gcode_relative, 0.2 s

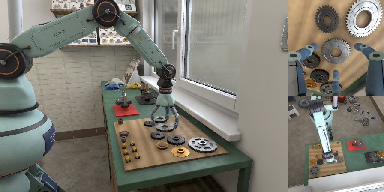R 572 40 44, 0 0 -100, 100 -1 0, 106, tips 0 -61 146, 53 31 147, -53 30 146. Base. Camera 257 -753 403, 25 93 -26, 97 -26 -2

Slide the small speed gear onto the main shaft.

G91 G1 X-0.1 Y-0.4 Z-13.5 A0.0 B0.0 C0.0 S89.7
M100 (thumb) 0.0 1.5 0.0
M100 (index) -1.5 -1.3 0.0
M100 (middle) 1.6 -1.3 0.0
